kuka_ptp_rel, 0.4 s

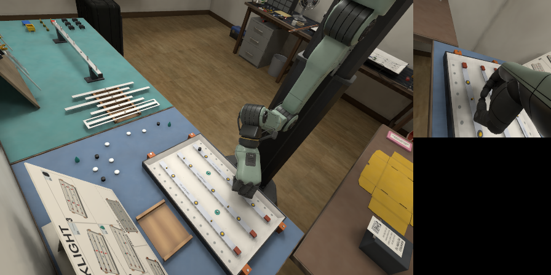R joints 8 -2 122 30 -93 -42, 501 58 847, 4 3 -100, 73 69 5, 1, tips 22 40 129, 24 68 131, 8 52 84, -13 49 75. Torso joints 623. Base. Camera 975 104 1469, -63 -32 -70, -63 74 23

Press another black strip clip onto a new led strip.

PTP_REL {A1 -1.20, A2 -0.70, A3 -0.44, A4 -0.59, A5 1.50, A6 0.34}
GRIP(0.0)
SET_thumb({thumb_x 0.6, thumb_y 0.9, thumb_z 0.1})
